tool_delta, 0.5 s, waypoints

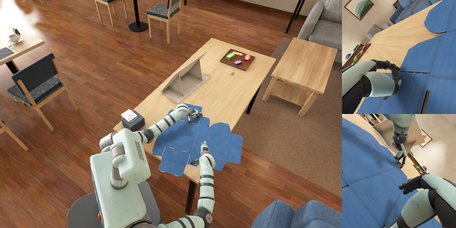R 195 1170 696, 4 94 33, 11 -33 94, 81, tips 13 -15 101, 18 89 104, 3 89 105. L 172 1196 986, 11 99 9, -78 14 -61, 0, tips 27 -65 79, 25 -94 101, 5 -34 54. Base. Camera 1195, 0 76 65, 100 1 0

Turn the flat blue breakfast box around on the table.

R492490498499500499500t500507503i500501500m501500501 L490533495498501504500t500499500i499504501m500500500 B500500500
